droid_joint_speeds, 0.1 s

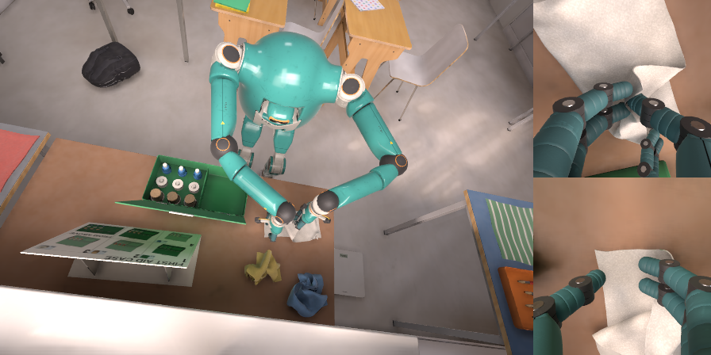R joints 100 16 -68 54 73 -86 -130, 569 50 34, -1 -1 -100, -99 -14 1, 31, tips 0 -25 145, 12 24 147, -12 24 146. L joints 88 61 -67 100 -97 76 39, 520 159 62, 2 -13 -99, 94 -34 6, 0, tips 0 14 144, 12 2 145, -12 2 145. Torso joints 391. Base. Camera 840 -123 1028, -45 12 -89, -11 98 18

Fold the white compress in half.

[-0.03, -0.07, -0.02, -0.11, -0.03, 0.06, -0.04, 0.75, 0.000, 0.000, 0.000, 0.000, 0.000, 0.000, 0.000, 0.000, 0.000, 0.00, 0.00, 0.00, 0.00, 0.00, 0.00, 0.00, 1.00, 0.000, 0.000, 0.000, 0.000, 0.000, 0.000, 0.000, 0.000, 0.000, 0.000, 0.000, 0.000, 0.00]
